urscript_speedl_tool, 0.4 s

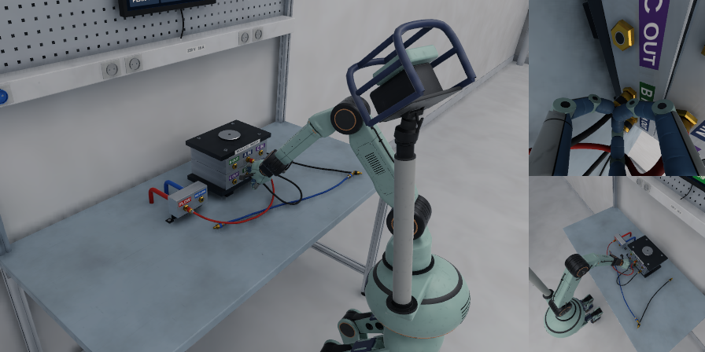R -7 942 1596, -31 66 69, 11 -69 71, 3, tips 0 -13 133, 2 2 125, -10 7 133. Base. Camera 1009, 2 51 86, 100 -4 0

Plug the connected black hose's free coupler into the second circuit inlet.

speedl(in_tool([0.015, 0.008, 0.020, 0.00, 0.00, 0.00]), a=5)
rq_move(255)
set_thumb([0.000, 0.000, 0.000])
set_index([0.002, 0.002, 0.002])
set_middle([-0.003, 0.002, 0.002])
set_base([0.000, 0.000, 0.000])
